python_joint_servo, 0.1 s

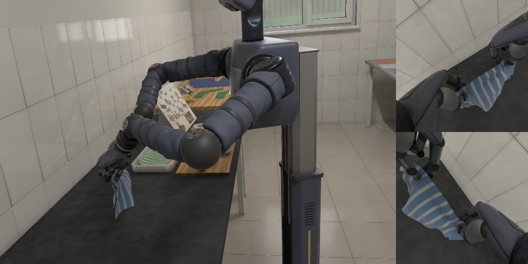R joints 82 35 -104 110 38 -69 85, 535 -90 180, 0 -3 -100, 100 9 0, 0, tips 16 45 122, 22 57 125, 6 55 124, -10 43 56, -22 42 51. L joints 67 39 -80 106 47 -60 56, 550 71 208, -4 -14 -99, -95 32 -1, 0, tips 18 -47 120, 24 -59 126, 7 -57 125, -10 -43 56, -22 -42 51. Torso joints 805. Base. Camera 438 1222 706, -14 -94 -31, -98 17 -8
right.servo_j([1.427, 0.602, -1.814, 1.914, 0.669, -1.205, 1.476])
right.gripper.move(0.000)
right.move_thumb(0.016, 0.045, 0.122)
right.move_index(0.022, 0.057, 0.125)
right.move_middle(0.006, 0.055, 0.124)
right.move_ring(-0.010, 0.043, 0.056)
right.move_little(-0.022, 0.042, 0.051)
left.servo_j([1.164, 0.688, -1.392, 1.859, 0.815, -1.054, 0.980])
left.gripper.move(0.000)
left.move_thumb(0.018, -0.047, 0.120)
left.move_index(0.024, -0.059, 0.126)
left.move_middle(0.007, -0.057, 0.125)
left.move_ring(-0.010, -0.043, 0.056)
left.move_little(-0.022, -0.042, 0.051)
torso.move(0.805)
base.move(0.000, 0.000, 0.000)

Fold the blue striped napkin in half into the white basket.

right.servo_j([1.446, 0.622, -1.831, 1.949, 0.671, -1.208, 1.418])
right.move_thumb(0.019, 0.067, 0.110)
right.move_index(0.020, 0.041, 0.118)
right.move_middle(0.005, 0.042, 0.117)
right.move_ring(-0.011, 0.042, 0.056)
right.move_little(-0.021, 0.041, 0.052)
left.servo_j([1.153, 0.678, -1.385, 1.925, 0.763, -1.135, 1.088])
left.move_thumb(0.019, -0.067, 0.110)
left.move_index(0.020, -0.042, 0.119)
left.move_middle(0.005, -0.043, 0.117)
left.move_little(-0.021, -0.041, 0.051)
base.move(0.000, 0.000, -0.001)
